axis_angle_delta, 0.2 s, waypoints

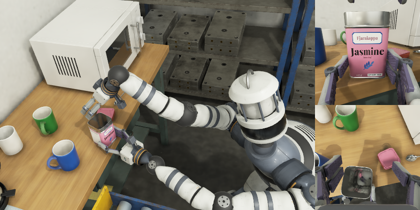R 582 -414 158, 36 -50 -79, -84 -55 -4, 100. L 576 -351 30, 46 -88 5, -89 -47 0, 73. Camera 693 487 920, -28 -69 -67, -89 44 -8

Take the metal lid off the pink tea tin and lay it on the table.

right position: 0.8 3.7 -1.2; rotation: 0.28 0.43 -0.86 5.2
left position: 0.0 0.0 0.0; rotation: -0.22 0.96 0.19 0.1; gripper: 5.8
